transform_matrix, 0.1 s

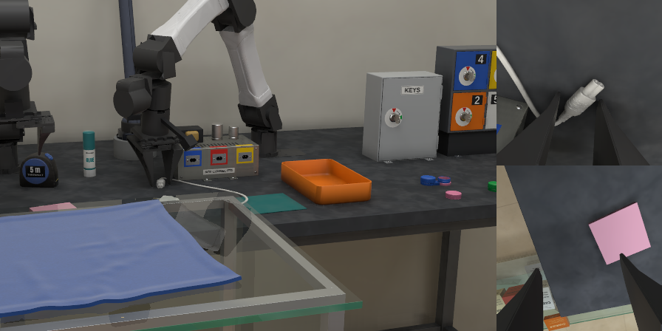R 397 -294 921, -9 4 -100, 3 100 3, 75. L 269 -3 813, -17 -2 -99, 15 -99 -1, 36. Camera 1872 -383 1263, -91 32 -25, 33 94 2
right matrix: -0.996 0.027 -0.087 0.397 0.024 0.999 0.035 -0.294 0.088 0.033 -0.996 0.921; gripper: 0.075
left matrix: 0.975 0.149 -0.166 0.269 0.148 -0.989 -0.018 -0.003 -0.167 -0.007 -0.986 0.813; gripper: 0.036

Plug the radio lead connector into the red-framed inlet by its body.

left matrix: 0.975 0.147 -0.164 0.270 0.145 -0.989 -0.024 -0.004 -0.166 0.000 -0.986 0.813; gripper: 0.021
